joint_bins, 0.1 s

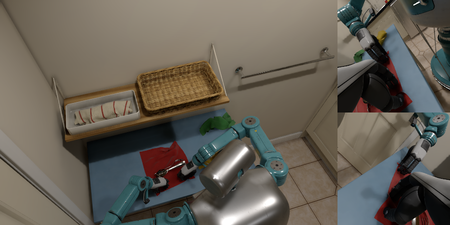R joints 90 24 -99 119 60 -48 21, 368 45 14, 0 0 -100, 14 99 0, 29, tips 16 29 122, 21 72 125, 4 73 124. L joints 64 75 -71 128 95 -51 -42, 368 214 14, 0 -1 -100, -9 100 -1, 28, tips 16 -29 123, 21 -72 125, 4 -72 124. Torso joints 203. Base. Camera -146 358 1386, 56 -24 -79, -43 -90 -3

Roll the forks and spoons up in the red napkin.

128 128 128 128 128 128 128 0 128 132 126 128 125 127 128 126 127 128 127 128 128 127 128 129 0 128 125 127 128 131 127 128 130 128 128 128 128 128
